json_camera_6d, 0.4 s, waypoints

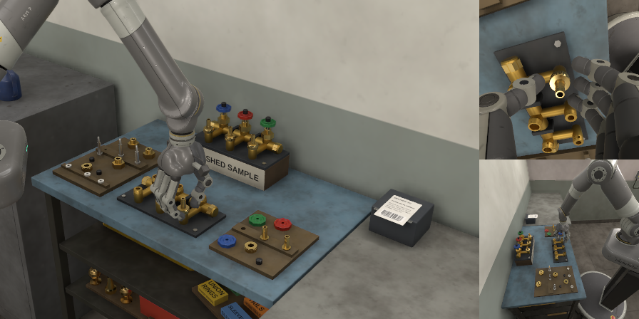R -139 111 1577, -2 88 47, -82 25 -51, 41, tips 0 -32 175, 30 25 177, 0 32 178, -30 25 177. Base. Camera 917, 2 -88 -48
{"arm": {"position": [-0.139, 0.111, 1.577], "rotation": [0.569, 0.401, -0.718, -0.822, 0.253, -0.510], "gripper": 0.041, "thumb": [0.000, -0.032, 0.175], "index": [0.030, 0.025, 0.177], "middle": [0.000, 0.032, 0.178], "ring": [-0.030, 0.025, 0.177]}, "base": [0.000, 0.000, 0.000]}

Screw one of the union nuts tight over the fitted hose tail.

{"arm": {"position": [-0.140, 0.111, 1.577], "rotation": [0.990, 0.082, -0.113, -0.138, 0.467, -0.873], "gripper": 0.038, "thumb": [0.000, -0.032, 0.176], "index": [0.030, 0.028, 0.177], "middle": [0.000, 0.029, 0.178], "ring": [-0.030, 0.029, 0.178]}, "base": [0.000, 0.000, 0.000]}
